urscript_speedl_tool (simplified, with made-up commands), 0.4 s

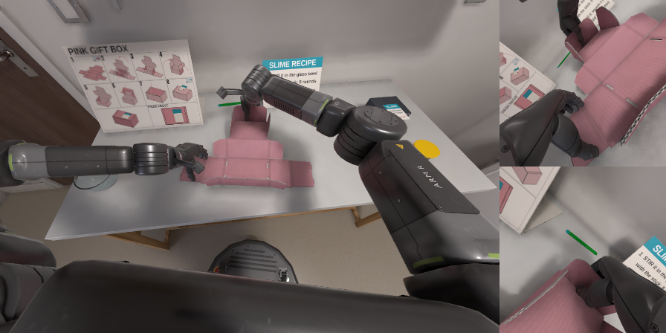R -15 476 528, 0 100 -8, -18 8 98, 0, tips 18 46 122, 21 58 126, 4 54 127, -12 52 122, -27 50 109. L -187 509 317, 0 100 1, -26 1 -97, 79, tips 15 2 124, 21 -93 125, 3 -91 124, -12 -93 121, -27 -95 107. Base. Head 6 54. Camera 1325, -1 85 53, 100 1 0

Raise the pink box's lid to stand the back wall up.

right: speedl(in_tool([0.016, -0.035, -0.086, -0.36, -0.07, 0.17]), a=5)
right: rq_move(255)
right: set_thumb([0.000, 0.000, 0.000])
right: set_index([0.000, 0.000, 0.000])
right: set_middle([0.000, 0.000, 0.000])
right: set_ring([0.000, 0.000, 0.000])
right: set_little([0.000, 0.000, 0.000])
left: speedl(in_tool([0.000, 0.000, 0.000, 0.00, 0.00, 0.00]), a=5)
left: rq_move(53)
left: set_thumb([0.000, -0.005, 0.000])
left: set_index([0.000, 0.000, 0.000])
left: set_middle([0.001, -0.005, 0.000])
left: set_ring([0.000, 0.000, 0.000])
left: set_little([0.000, 0.000, 0.000])
set_base([0.000, 0.000, 0.000])
set_head([0.00, 0.00])
